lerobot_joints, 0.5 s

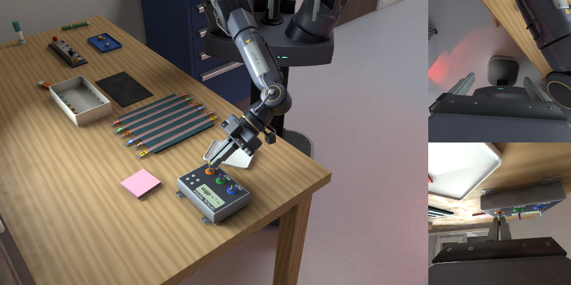R joints -22 92 -1 30 -79 70 -75, 739 -71 865, 52 -63 -58, 77 64 0, 4. L joints -35 14 -2 101 -17 77 38, 368 85 1111, 0 0 -100, 0 -100 0, 110. Torso joints 532. Camera 1536 107 1597, -75 -17 -63, -20 98 -3
{"right_j1.pos": -22.0, "right_j2.pos": 91.8, "right_j3.pos": -0.9, "right_j4.pos": 30.2, "right_j5.pos": -78.6, "right_j6.pos": 70.0, "right_j7.pos": -75.1, "right_grip.pos": 4, "left_j1.pos": -34.6, "left_j2.pos": 13.7, "left_j3.pos": -2.1, "left_j4.pos": 101.3, "left_j5.pos": -16.8, "left_j6.pos": 76.6, "left_j7.pos": 38.1, "left_grip.pos": 100, "t1.pos": 532.3}

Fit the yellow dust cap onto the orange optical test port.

{"right_j1.pos": -21.8, "right_j2.pos": 92.7, "right_j3.pos": -1.0, "right_j4.pos": 29.3, "right_j5.pos": -78.6, "right_j6.pos": 69.8, "right_j7.pos": -75.1, "right_grip.pos": 0, "left_j1.pos": -34.6, "left_j2.pos": 13.7, "left_j3.pos": -2.1, "left_j4.pos": 101.3, "left_j5.pos": -16.8, "left_j6.pos": 76.6, "left_j7.pos": 38.1, "left_grip.pos": 100, "t1.pos": 532.3}
